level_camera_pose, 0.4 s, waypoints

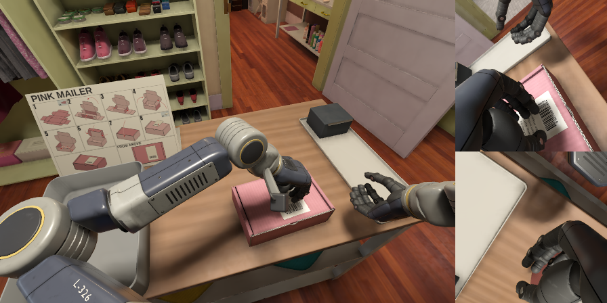R 317 434 287, -12 34 93, 7 94 -33, 18, tips 15 30 125, 21 63 126, 4 64 126, -13 64 121, -28 66 109. L 118 449 257, -2 100 -1, -96 -2 -27, 22, tips 16 -29 123, 21 -65 125, 5 -68 125, -13 -70 122, -28 -72 109. Base. Camera 584, -4 73 68, 100 5 0
R579609322488534593507594467018t500500500i500500500m500500500r500500500l500500500 L530612314498600499404498473022t500500500i500500500m500500500r500500500l500500500 B500500500

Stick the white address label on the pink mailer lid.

R579609322488534593507594466018m500499500 L538621314504600501405504470030t499505501i500496500m500499501
